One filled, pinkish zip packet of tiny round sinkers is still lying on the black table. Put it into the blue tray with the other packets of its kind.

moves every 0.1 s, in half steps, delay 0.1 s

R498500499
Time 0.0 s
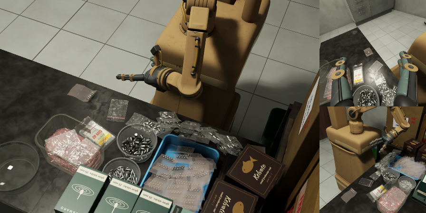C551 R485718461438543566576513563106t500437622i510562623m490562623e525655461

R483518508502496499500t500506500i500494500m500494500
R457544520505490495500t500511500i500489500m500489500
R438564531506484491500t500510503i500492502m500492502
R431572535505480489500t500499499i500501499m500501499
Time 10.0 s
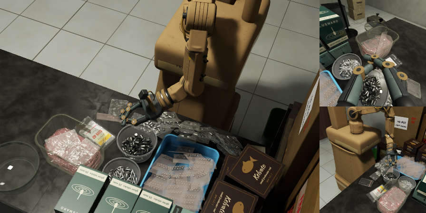C551 R479741426416543466458488590000t500515614i510488617m490523622e527665456

R570512432502460494500
R572516441504462493500
R573518453505462489500t500512489
R574524464507462488500t500511492
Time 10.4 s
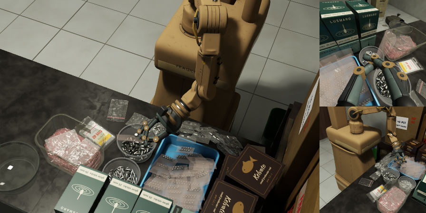C551 R495745412431548446434488574000t500517611i510488616m490524623e534666456

R571532474510464486500t500510493
R567542481512466487500
R553556487512468485500m500477491
R538564489514474487500
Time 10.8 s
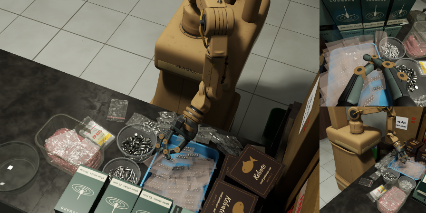C551 R510754408450559436417490555000t500518610i510488616m490525623e537669455

R519554493511482490500
R505538495506490493500
R499520498
Rt500506496i500489492m500479492
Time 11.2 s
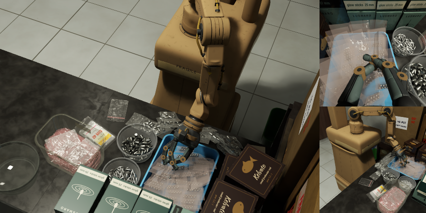C551 R512763406458564435412491547000t500518610i510487616m490525623e535674454

R499500502500498500500t500502500i500493496m500484495
Rt500497504i500498499m500490496
Rt500495506i500500501m500493498
Rt500496505i500499500
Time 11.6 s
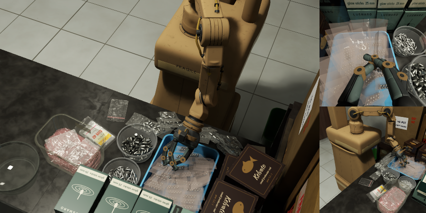C551 R512763406459564435412491546000t500516612i510489618m490524623e535674454

Rm500493498
Rt500490505i500508502m500497498
Rt500471510i500523505m500502500
Rt500461509i500539505m500506500
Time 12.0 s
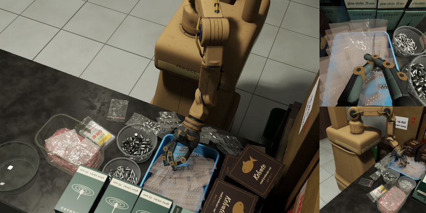C551 R512763406459564435412491546000t500510615i510491618m490523622e535674454

Rt500461507m500507501
Rt500472503
Rt500480503i500484497m500490499
Rt500496502i500467490m500478494
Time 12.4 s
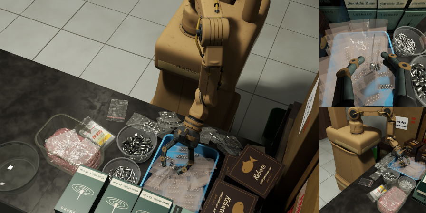C551 R512763406459564435412491546040t500470624i510522623m490527623e535674454

Rt500477498i500499500m500503500
Rt500492497i500521501
Rt500500497i500527504
Rt500510498i500513501m500502500
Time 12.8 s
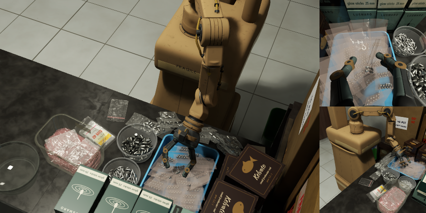C551 R512763406459564435412491546051t500459623i510522623m490527623e535674454

Rt500514499i500482497m500486498
Rt500501500i500502500m500502500
R498496499t500503500i500507500
R499476502
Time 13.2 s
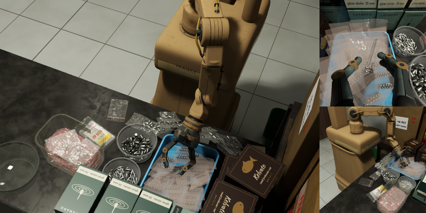C551 R512763406459564435412491546042t500468622i510522623m490526623e535674454

R501454504t500502500
R505436512
R510424517
R513428522
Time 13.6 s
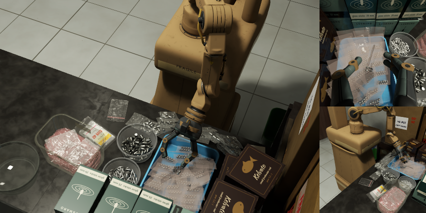C551 R514749409459564435412491546046t500469622i510529623m490530623e536661458

R511444522
R507468512
hold
hold
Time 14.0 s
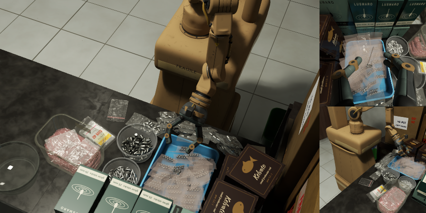C551 R516742412459564435412491546046t500469622i510530623m490530623e537653461

hold
R498500501
hold
hold
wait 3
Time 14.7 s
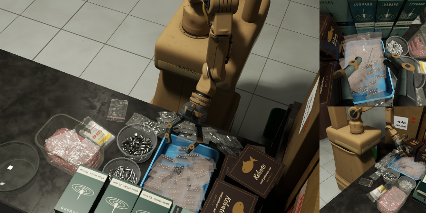C551 R516742412459564435412491546046t500469622i510530623m490530623e537654461

hold
hold
hold
hold
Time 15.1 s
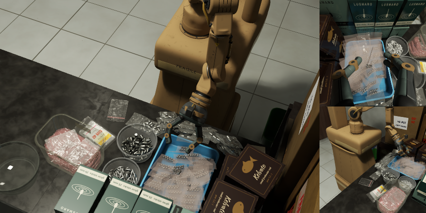C551 R516742412459564435412491546046t500469622i510530623m490530623e537654461

hold
hold
hold
hold
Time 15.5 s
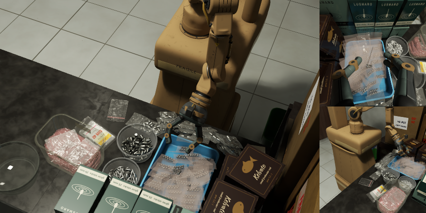C551 R516742412459564435412491546046t500469622i510530623m490530623e537654461

hold
hold
hold
hold
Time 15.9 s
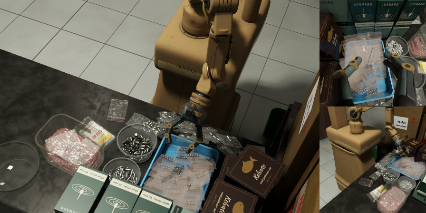C551 R516742412459564435412491546046t500469622i510530623m490530623e537654461

done
